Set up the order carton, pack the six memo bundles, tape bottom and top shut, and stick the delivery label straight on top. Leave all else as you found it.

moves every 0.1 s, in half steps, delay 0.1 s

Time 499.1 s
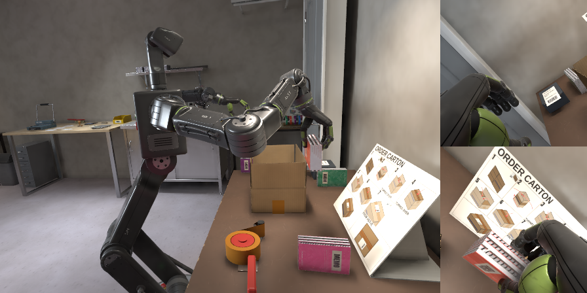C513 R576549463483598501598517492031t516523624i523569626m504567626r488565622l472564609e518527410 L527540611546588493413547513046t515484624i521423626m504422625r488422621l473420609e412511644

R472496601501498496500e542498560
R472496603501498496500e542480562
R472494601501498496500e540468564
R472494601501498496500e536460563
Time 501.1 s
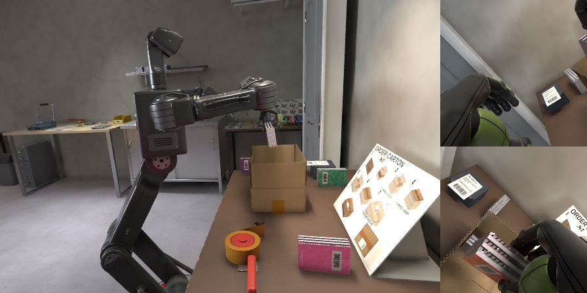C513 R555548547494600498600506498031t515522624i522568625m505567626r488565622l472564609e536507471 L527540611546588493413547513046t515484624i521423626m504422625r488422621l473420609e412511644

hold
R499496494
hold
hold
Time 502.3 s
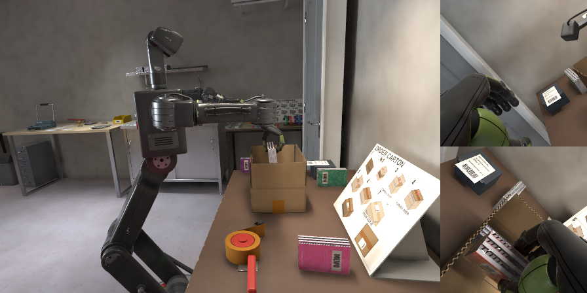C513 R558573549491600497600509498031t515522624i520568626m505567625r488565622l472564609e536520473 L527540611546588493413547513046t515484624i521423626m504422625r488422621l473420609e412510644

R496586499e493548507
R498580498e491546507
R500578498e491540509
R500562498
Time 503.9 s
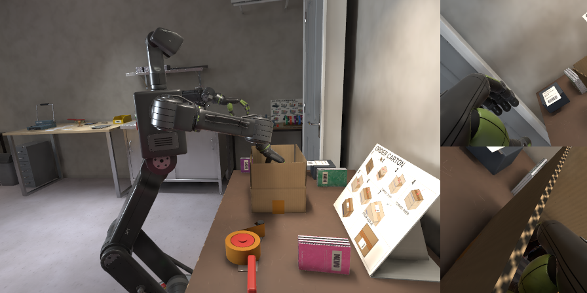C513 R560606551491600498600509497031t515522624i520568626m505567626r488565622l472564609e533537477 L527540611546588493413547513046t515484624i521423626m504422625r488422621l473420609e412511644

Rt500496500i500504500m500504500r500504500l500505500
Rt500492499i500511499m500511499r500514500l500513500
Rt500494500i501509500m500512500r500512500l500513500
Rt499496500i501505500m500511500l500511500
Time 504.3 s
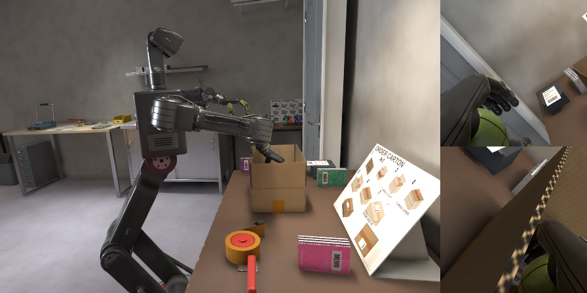C513 R560605551491600498600509497045t516515624i520575625m505573625r488573622l472572610e533537477 L527540611546588493413547513046t515484624i521423626m504422625r488422621l473420609e412511644

Rt499501500i501500500m499507500
R498480498t500503500
R498446498m499501499
R499418496502500500500m500498500e512458489
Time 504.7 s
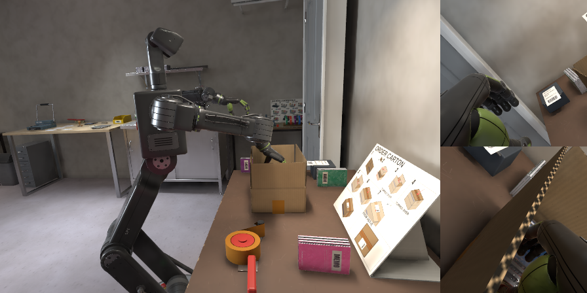C513 R560604551491600498600509497051t515514624i521578625m504582625r488578622l472580610e533536477 L527540611546588493413547513046t515484624i521423626m504422625r488422621l473420609e412511644

R499406494t500501500m500497500e512450488
R497400492m500496500e511444493
R497396490m500497500
R498398484500498500500
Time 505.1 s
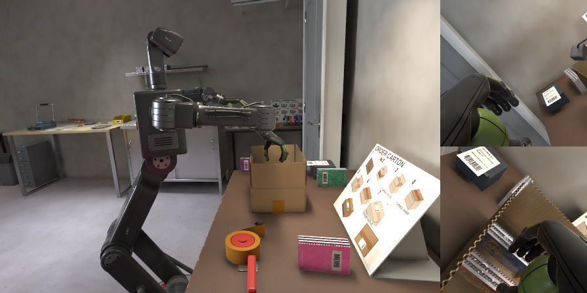C513 R560585550491600499600509497048t515516624i521577625m504579625r488578622l472580610e536526474 L527540611546588493413547513046t515484624i521423626m504422625r488422621l473420609e412511644

R498410471498494502500
R498428455498488502500
R501448437500480502500
R503468420497472504500e500478413
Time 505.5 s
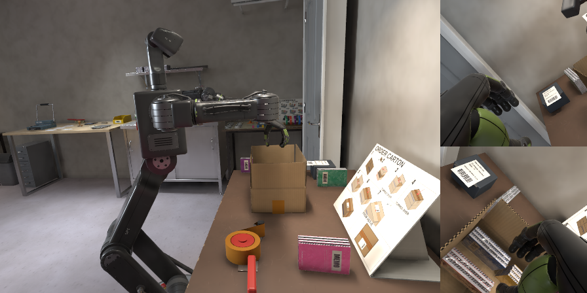C513 R560565544491600497600509502047t515516624i521577625m504578625r488578622l472580610e537516467 L527540611546588493413547513046t515484624i521423626m504422625r488422621l473420609e412511644

R503486406497468504500
R502496397497464504500
R501500393497462506500
R502498395497464506500
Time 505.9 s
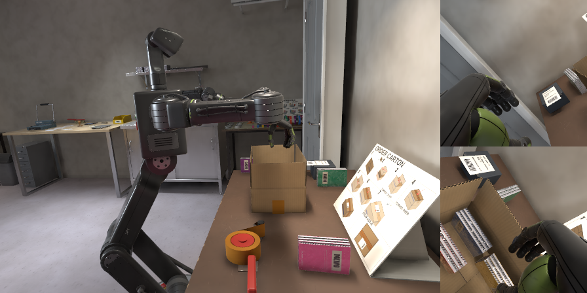C513 R561561524489599493596512525047t515516624i521577625m504578625r488578622l472580610e536514444 L527540611546588493413547513046t515484624i521423626m504422625r488422621l473420609e412511644

R502500395497464504500
R502500395497462504500e447500400
R503500393497462506500
R503500393497464506500
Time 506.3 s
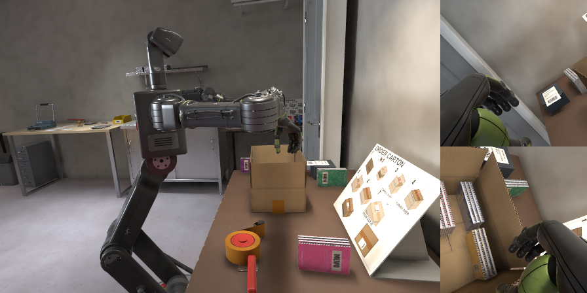C513 R561562498489599487582516554047t515516624i521577625m504578625r488578622l472580610e526515420 L527539611546588493413547513046t515484624i521423626m504422625r488422621l473420609e412511644

R502502395497464504500
R503500393495462503500
R503500393495462503500
R502500395497462506500
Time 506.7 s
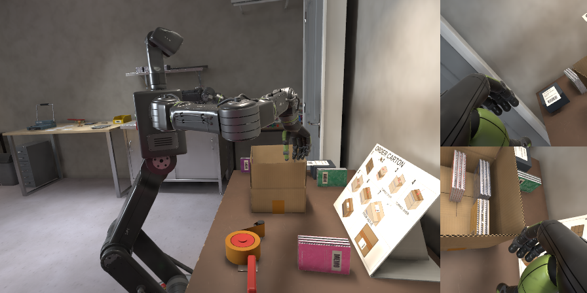C513 R562562478490598483567520572047t515516624i521577625m504578625r488578622l472580610e513516404 L527540611546588493413547513046t515484624i521423626m504422625r488422621l473420609e412511644

R502500395497462506500
R500506397495464503500
R500512399495468503500
R501518405497470504500
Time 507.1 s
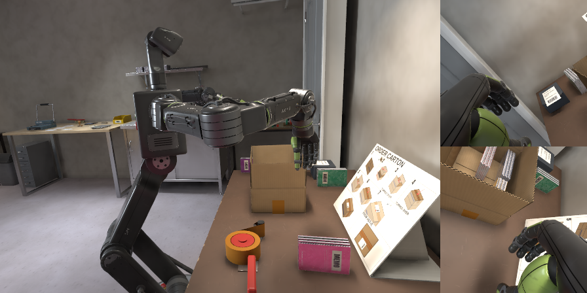C513 R563563452492597478541523588047t515516624i521577625m504578625r488578622l472580610e502517395 L527540611546588493413547513046t515484624i521423626m504422625r488422621l473420609e412511644

R500528409497474504500
R502536411498478502500
R502544415498480502500
R499554419498484502500
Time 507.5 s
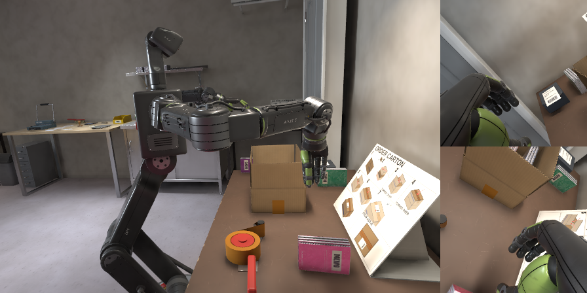C513 R564570433495597476523525594047t515516624i521577625m504578625r488578622l472580610e497518391 L527540611546588493413547513046t515484624i521423626m504422625r488422621l473420609e412511644

R499562423498490502500
R498568429498492500500e495502495
R499576433
R499560447
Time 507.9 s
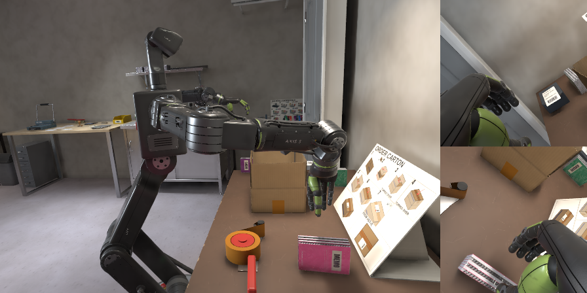C513 R564585416496597474516526595047t515516624i521577625m504578625r488578622l472580610e495520390 L527540611546588493413547513046t515484624i521423626m504422625r488422621l473420609e412511644

R497530477
R498504498
hold
hold
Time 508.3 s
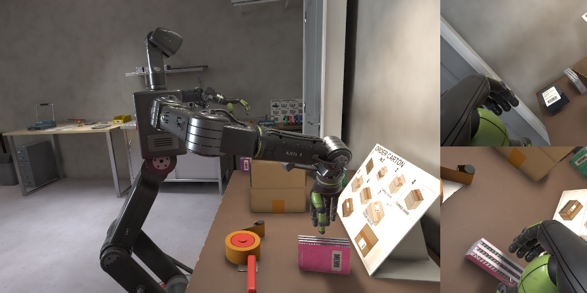C513 R565591411496597474516526595047t515516624i521577625m504578625r488578622l472580610e495521391 L527539611546588493413547513046t515484624i521423626m504422625r488422621l473420609e412511644

hold
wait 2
R500498502
hold
hold
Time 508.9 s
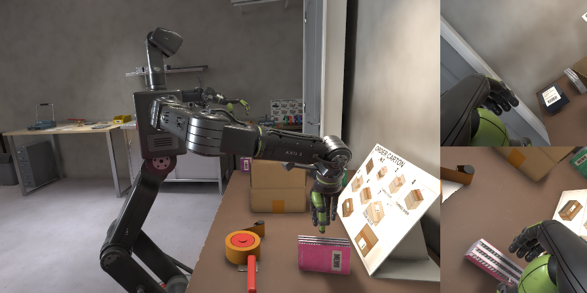C513 R565591411496597474516526595047t515516624i521577625m504578625r488578622l472580610e495521391 L527540611546588493413547513046t515484624i521423626m504422625r488422621l473420609e412511644

hold
R498518500500498500500t500493500i500507500m500507500r500507500l501505500
R500540502
R502550502500498500500l500505500
R502546500500498500500l500503500
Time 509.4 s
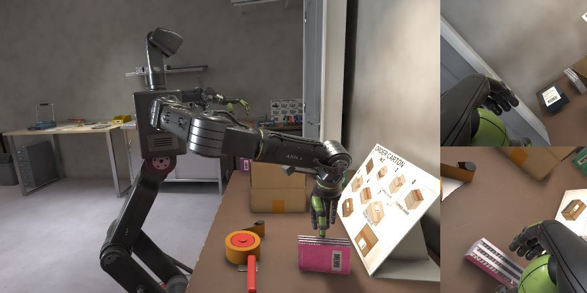C513 R565596412496597474515526595056t515511624i521582625m504582625r488583622l473584610e496522392 L527539611546588493413547513046t515484624i521423626m504422625r488422621l473420609e412511644

R500538502
R498532502
R498528500
R498526500
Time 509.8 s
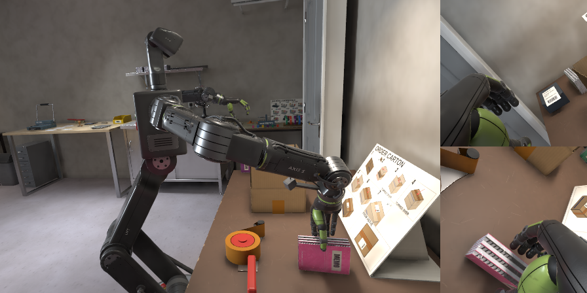C513 R566605412496597474514526596060t515509624i521584625m504584625r488585622l473587610e499526393 L527540611546588493413547513046t515484624i521423626m504422625r488422621l473420609e412511644

R498514500
hold
R498498502
R498498502
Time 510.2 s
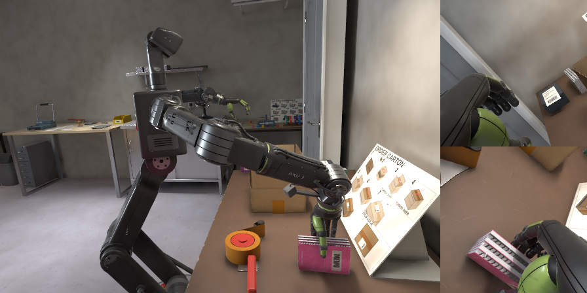C513 R566609412496597474514526596060t515509624i521584625m504584625r488585622l473587610e500527394 L527540611546588493413547513046t515484624i521423626m504422625r488422621l473420609e412511644

Rt500506500i500495500m500495500r500495500l500496500
hold
Rt500506500i500495500r500495500
Rt500504500i500495500m500495500r500495500l500497499
Rt500504500i500495500m500495500r500495500
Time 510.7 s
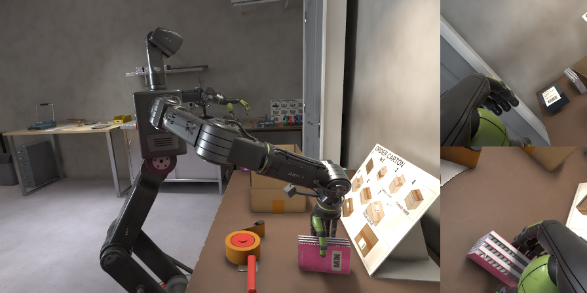C513 R566609412496597474514526596052t515514624i521580625m504580625r488581622l473583610e500527394 L527540611546588493413547513046t515484624i521423626m504422625r488422621l473420609e412511644

Ri500495500r500495500l500497500
Rt500504500i500495500m500496500r500495500l500495500
Ri500495500m500496500r500495500l500494500
Rt500504500i500501500m500496500r500495500
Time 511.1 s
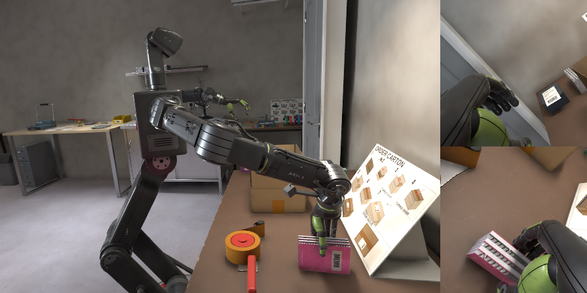C513 R566609412496597474514526596042t515518624i521574625m504575625r488575622l473579609e500527394 L527540611546588493413547513046t515484624i521423626m504422625r488422621l473420609e412511644

Rt500504500i500502500m500496500r500495500l500495500
Rm500496500r500495500l500495500
Rt500499500i500499500m500501500r500497500l500495500
Rt501516497i500490499m500496499r500497499
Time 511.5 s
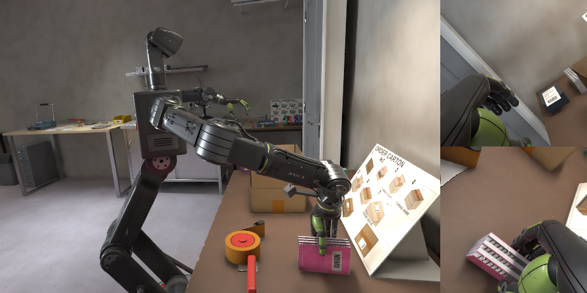C513 R566609412496597474514526596037t515521624i521575625m504571625r488569622l473572609e500527394 L527540611546588493413547513046t515484624i521423626m504422625r488422621l473420609e412511644

Rt503533489i499481495m501492497r500495499
R498492500t505544481i499476493m501488496r500493498
R498468500
R500440500t503541481i500474491m500485495r501492497l500498500
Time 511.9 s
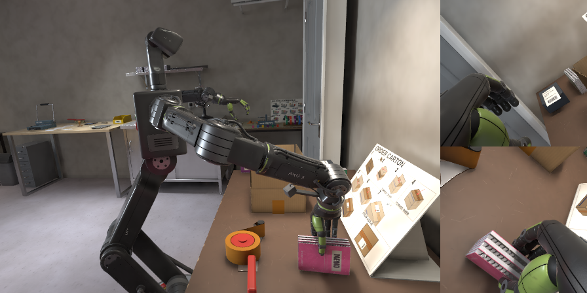C513 R566609412496597474514526596031t517525624i520572625m504571625r487568622l473569609e500527394 L527540611546588493413547513046t515484624i521423626m504422625r488422621l473420609e412511644

R500418502t502540482
R498406502i500473491
R499398504500504500500t501540482r500493498
R499394510500508498500
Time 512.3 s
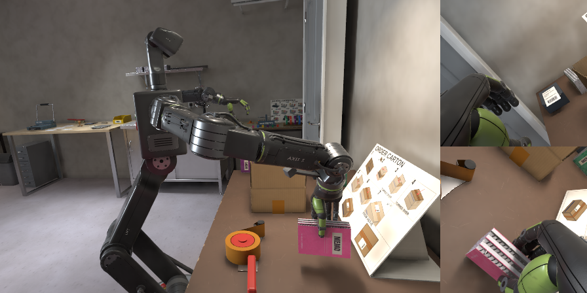C513 R566596412496597474514526596030t518526624i521572625m503570625r488567621l473568609e496522391 L527539610546588493413547513046t515484624i521423626m504422625r488422621l473420609e412511644

R498394518502516498500
R496394526502524498500
R496398532503530496500
R495402538503532494500
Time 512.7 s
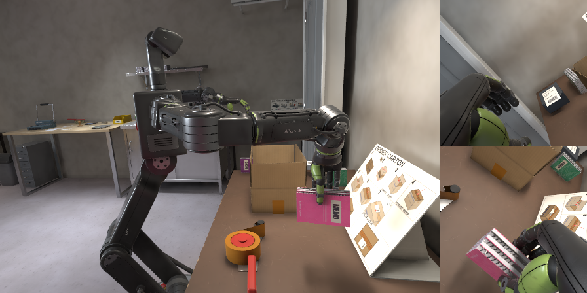C513 R565571415495597476525525594030t518526624i520572625m503570625r487567621l473567609e492518389 L527539611546588493413547513046t515484624i521423626m504422625r488422621l473420609e412511644

R494414546503532496500
R494428558503534496500t500540482
R492446572503534494500e502488502
R489460581505534495500e505490505
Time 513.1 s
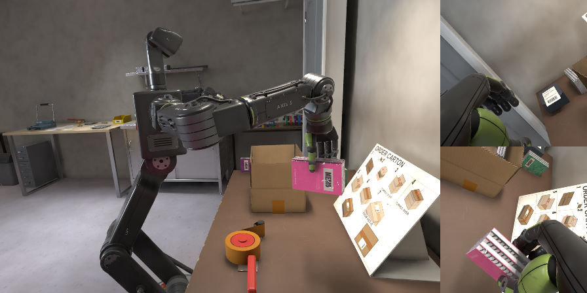C513 R564552425492597479548522585030t518526624i520572625m503570625r487567621l473567609e491516388 L527539611546588493413547513046t515484624i521423626m504422625r488422621l473420609e412511644

R487478593505534497500e513494508
R484490601503536496500e523496511
R485494605505536495500t499540482r501493498e532496517
R485496607505536495500e543494524
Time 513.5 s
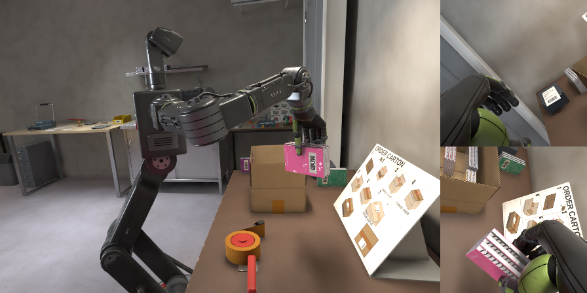C513 R562548445491598483569518570030t517526624i520572625m503570625r487567622l473567609e494514390 L527540611546588493413547513046t515484624i521423626m504422625r488422621l473420609e412511644

R485496607505536495500
R483496605505536495500
R483496605505536495500
R483496607505536497500
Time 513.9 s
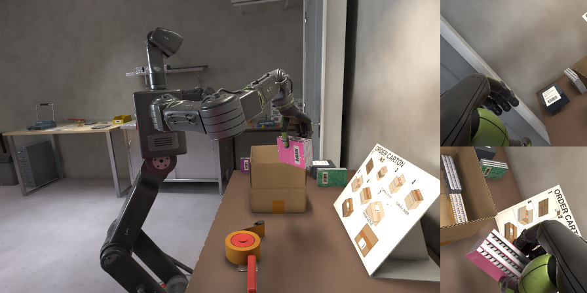C513 R559548468491599489586513549031t516526624i521572625m503570625r487568622l473567609e505513397 L527540611546588493413547513046t515484624i521423626m504422625r488422621l473420609e412511644

R485496605505536497500e578484579
R485496607503536494500e578480594
R483496605503536494500e573482603
R483496605505536497500e565484614
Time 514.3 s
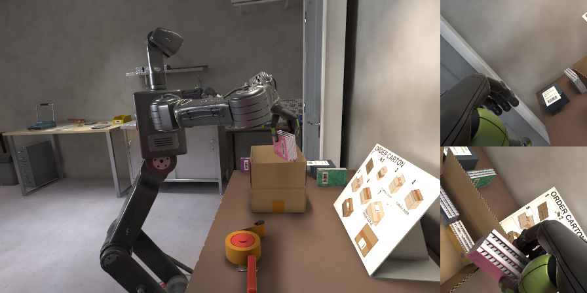C513 R556548489492599493596510527031t516526624i521572625m503570625r487568622l473567609e522510414 L527540611546588493413547513046t515484624i521423626m504422625r488422621l473420609e412511644

R485496605505536497500e556484623
R485498595503534494500e542486619
R488498557503520496500
hold
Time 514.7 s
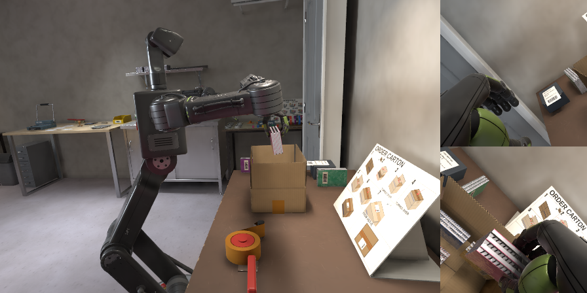C513 R553548515494600498600506498031t516526624i521572625m503570625r487568622l473567609e534506440 L527540611546588493413547513046t515484624i521423626m504422625r488422621l473420609e412511644

R499496494
hold
R498496498500500500500
hold
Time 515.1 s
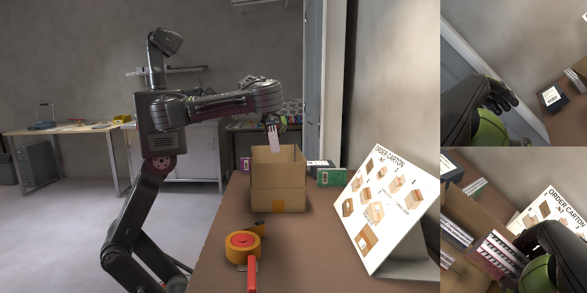C513 R553547517495600499600505495031t516526624i521572625m503570625r487568622l473567609e535506443 L527540611546588493413547513046t515484624i521423626m504422625r488422621l473420609e412511644

R502518498
R510558489498498500500t499540482m501485494
R510582483498496500500
R506584483
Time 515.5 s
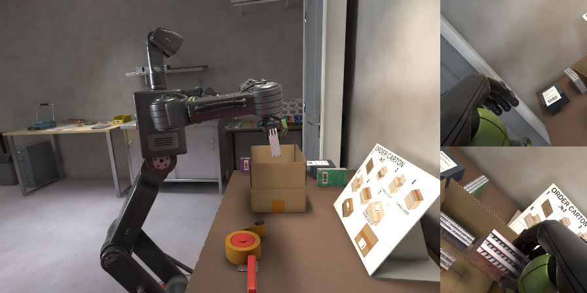C513 R554553517495600498600505496031t516526624i521572625m503570625r487568622l473567609e535509442 L527540611546588493413547513046t515484624i521423626m504422625r488422621l473420609e412511644

R500580484e497536492
R496578487
R493576491
R495576493
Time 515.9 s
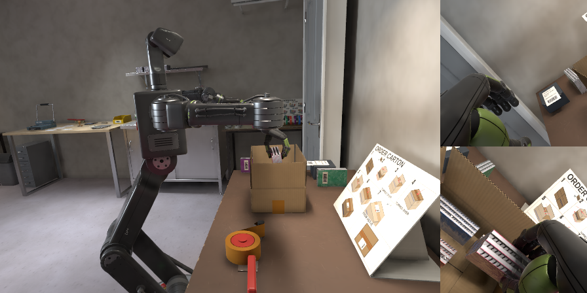C513 R555570514495600497600505497031t515525624i521571625m503570625r487568622l473567609e534519439 L527540611546588493413547513046t515484624i521423626m504422625r488422621l473420609e412511644

R499576494
R499576496
R496574497e497534510
R498568498
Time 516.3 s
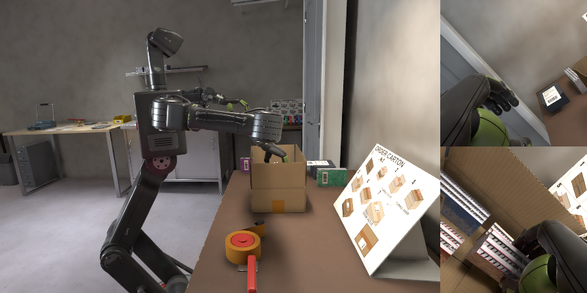C513 R555590513495600497600505497031t515525624i521571625m503570625r487568622l473567609e533529439 L527540611546588493413547513046t515484624i521423626m504422625r488422621l473420609e412511644

R499558496
R501544494
R507530493
R512518489
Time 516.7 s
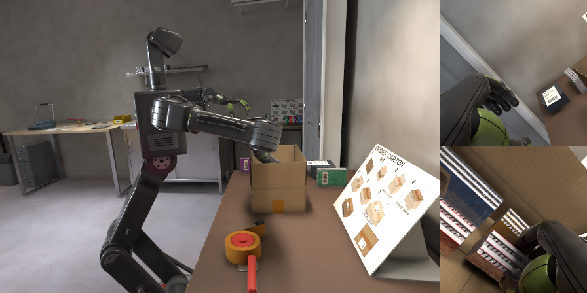C513 R555604513495600497600505497031t515525624i521571625m503570625r487568622l473567609e532535440 L527540611546588493413547513046t515484624i521423626m504422625r488422621l473420609e412511644

R512510488
hold
hold
hold
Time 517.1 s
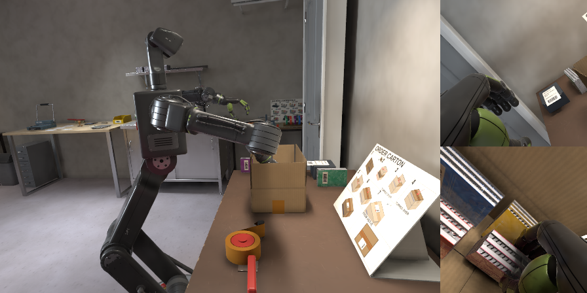C513 R557607512495600497600505497031t515525624i521571625m503570625r487568622l473567609e532537439 L527540611546588493413547513046t515484624i521423626m504422625r488422621l473420609e412511644

hold
R499498496t499521494i500487497m501492498r501496499
Rt499500500i500499500m500499500r500499500
Rt500498500i500502500m500502500r500502500l500502500
Rt500497500i500504500m500504500r500505500l500505500
R498500498t500491500i500509500m500509500r500507500l500512500
